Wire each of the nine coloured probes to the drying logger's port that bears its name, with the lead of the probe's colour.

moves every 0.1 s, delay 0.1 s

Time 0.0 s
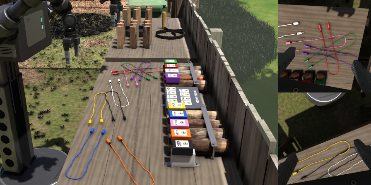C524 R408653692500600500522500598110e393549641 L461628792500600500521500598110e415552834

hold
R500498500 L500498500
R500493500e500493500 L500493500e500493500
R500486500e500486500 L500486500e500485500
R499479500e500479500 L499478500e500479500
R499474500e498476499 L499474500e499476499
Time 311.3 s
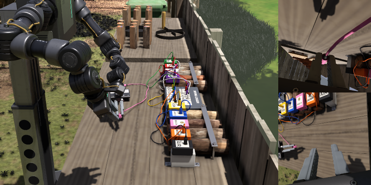C524 R478640512536580549514547413026e397573507 L475689600510558419599501513012e458646719

L494476450497503499500
L495477453498503499500e505481456
L495479457498503499500e505479459
L497483466e503482468
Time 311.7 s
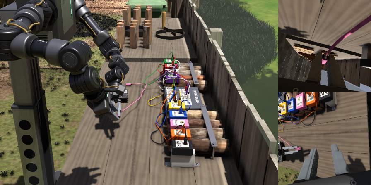C524 R478640512536580549514547413026e397573507 L473680580507555417600500508012e459639701

L497489478499501500500e502487479
R500500501 L499494490e503492490
hold
hold
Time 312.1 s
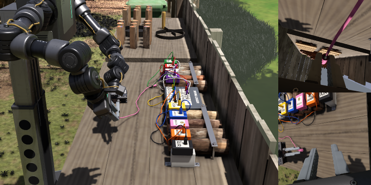C524 R478641512536580549514547413026e397574507 L472677574506554416600500507012e460636695

hold
hold
hold
hold
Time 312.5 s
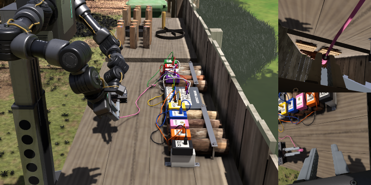C524 R478641512536580549514547413026e397574507 L472677574506554416600500507012e460636695

B500500496
B500500484
B500500468
R498499498 L498500498 B500500453
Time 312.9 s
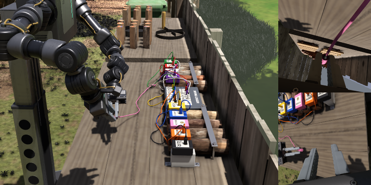C524 R471640508538580547510547412026e390574506 L468677570502554416600500503012e461636692

R496500497 B500500442
L497499498 B500500434
B500500430
R500499502500501500500 B500500428
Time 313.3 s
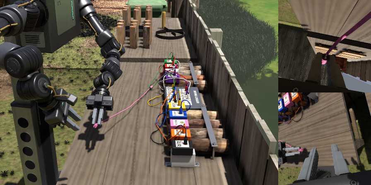C524 R438641493546580539493547412026e359573507 L447677554486554417599500484012e464636675

B500500431
B500500437
B500500447
B500500460
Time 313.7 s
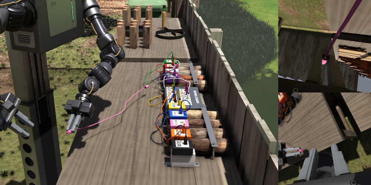C524 R404640485553579529476547415026e329573513 L424677543471554421594500466012e464636659

L502500501 B500500474
R503499501 B500500489
R504499501500499500500 L503500502
hold
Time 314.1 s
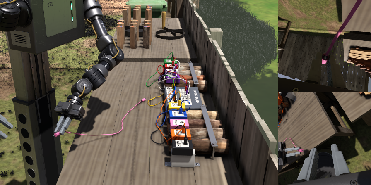C524 R396640484555579527472547417026e322573516 L419677541467554423592500461012e464636655

hold
hold
hold
R500500501
